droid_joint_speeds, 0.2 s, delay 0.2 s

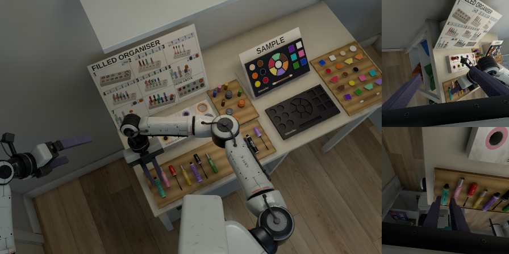R joints 82 20 -90 69 -68 100 -117, 423 -92 59, -52 11 -85, -22 -97 2, 23. L joints 92 29 -73 62 115 -78 24, 607 65 262, 9 -66 -74, -21 -74 64, 128. Torso joints 331. Base. Camera 105 -12 1284, 30 -23 -92, -62 -78 -1

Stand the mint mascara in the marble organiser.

[-0.01, -0.01, 0.00, -0.02, 0.00, 0.00, -0.02, 0.82, 0.00, 0.00, 0.00, -0.01, 0.00, 0.00, 0.00, 0.00, 0.000, 0.000, 0.000, 0.00]
